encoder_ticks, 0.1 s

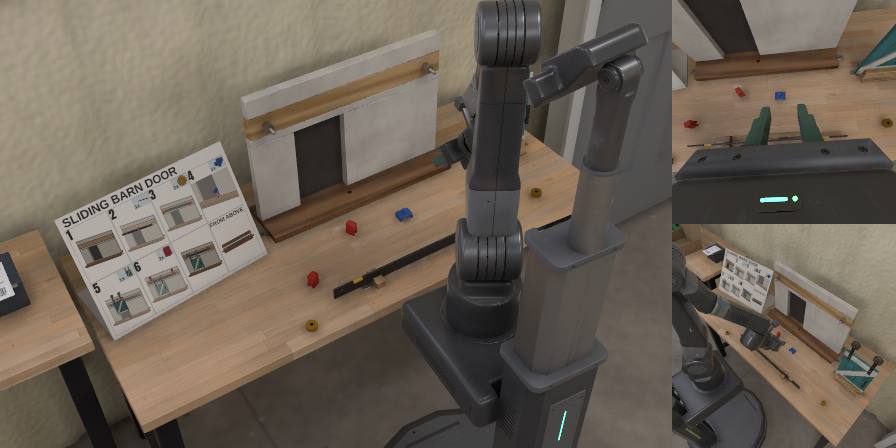R joints 29 13 121 67 24 89, 401 -122 263, 67 6 -74, 8 -100 -1, 35. Torso joints 485. Base. Camera -846 713 1430, 68 -30 -67, -44 -90 -4
2376,2192,3419,2811,2321,3061,35,485,0,0,2048

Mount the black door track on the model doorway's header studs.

2371,2193,3418,2804,2313,3068,35,485,0,0,2048
